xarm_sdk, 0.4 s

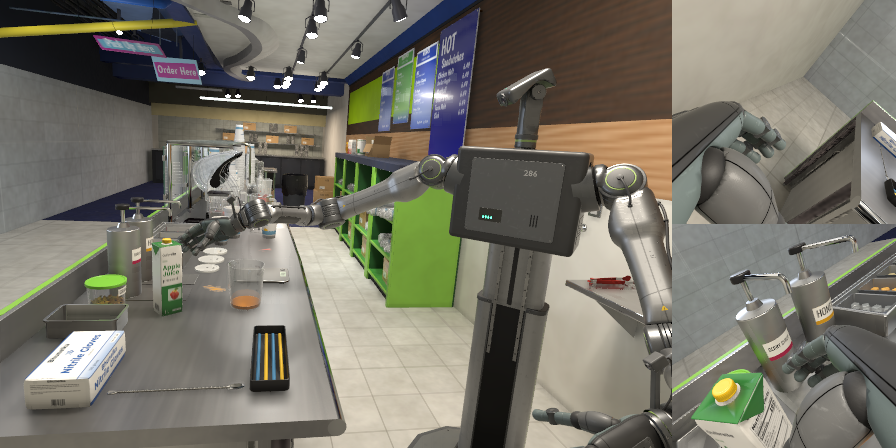R 665 -839 203, 79 -14 -59, -18 -98 0, 105, tips 18 -6 148, 25 117 150, 5 117 149, -15 118 144, -33 118 125. L 767 216 118, -8 -92 -39, -99 4 12, 105, tips 18 6 148, 25 -117 149, 5 -117 149, -15 -118 145, -32 -114 127. Camera 1430 272 559, -80 -56 -19, -58 81 6
right.set_servo_cartesian([665.3, -838.7, 203.0, 179.9, -53.6, -10.0])
right.set_gripper_position(782)
right.move_thumb(18.3, -5.7, 147.9)
right.move_index(24.8, 117.2, 149.6)
right.move_middle(4.7, 117.1, 148.9)
right.move_ring(-14.9, 117.9, 144.3)
right.move_little(-33.4, 117.9, 125.1)
left.set_servo_cartesian([767.2, 215.8, 118.5, 162.4, -65.8, -76.0])
left.set_gripper_position(780)
left.move_thumb(17.7, 5.7, 148.3)
left.move_index(25.0, -116.7, 149.4)
left.move_middle(4.8, -117.2, 149.1)
left.move_ring(-14.8, -117.8, 144.6)
left.move_little(-32.3, -114.2, 126.7)

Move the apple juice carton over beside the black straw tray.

right.set_servo_cartesian([663.9, -840.8, 184.5, 179.8, -56.0, -10.8])
right.set_gripper_position(786)
right.move_thumb(18.2, -6.4, 148.1)
right.move_index(24.8, 117.7, 149.5)
right.move_middle(4.7, 117.2, 149.3)
right.move_ring(-14.9, 117.8, 144.3)
left.set_servo_cartesian([798.0, 99.4, 132.9, 165.9, -70.7, -80.2])
left.move_thumb(17.8, 5.9, 148.4)
left.move_index(25.0, -117.2, 148.9)
left.move_middle(4.8, -117.6, 149.0)
left.move_ring(-14.9, -118.1, 144.7)
left.move_little(-33.4, -118.6, 124.6)
